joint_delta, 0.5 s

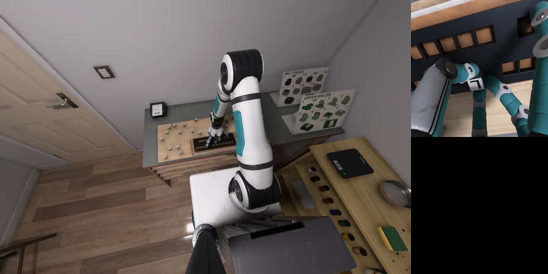R joints -3 45 119 -1 16 -19, 488 19 874, 0 -1 -100, 92 38 0, 15, tips 0 -15 146, 89 -29 145, 8 11 146, -10 14 148, -92 -30 144. Torso joints 818. Base. Head -10 60. Camera 9 175 1747, 49 -9 -87, -17 -98 0

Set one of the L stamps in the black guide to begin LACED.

R500480509501511499509t500494499i504499498m504505500r497505499l497499498 E499500
